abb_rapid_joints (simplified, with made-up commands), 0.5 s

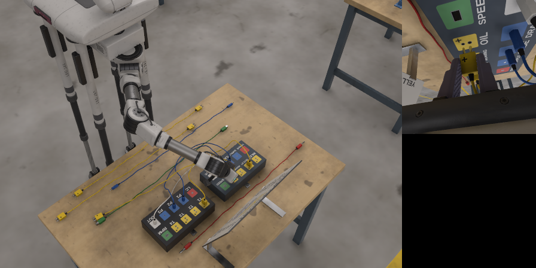R joints 39 98 -109 66 -41 66 102, 873 31 105, -1 56 -83, -100 0 1, 23. Torso joints 673. Base. Camera 1511 -815 1649, -45 45 -77, 70 71 1
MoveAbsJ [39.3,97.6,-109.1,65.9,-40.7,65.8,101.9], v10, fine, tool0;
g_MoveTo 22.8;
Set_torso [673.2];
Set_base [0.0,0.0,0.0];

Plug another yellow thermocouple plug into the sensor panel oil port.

MoveAbsJ [38.8,95.3,-110.1,64.8,-41.6,64.4,100.7], v50, fine, tool0;
g_MoveTo 0.0;
Set_base [-0.1,-0.2,0.0];
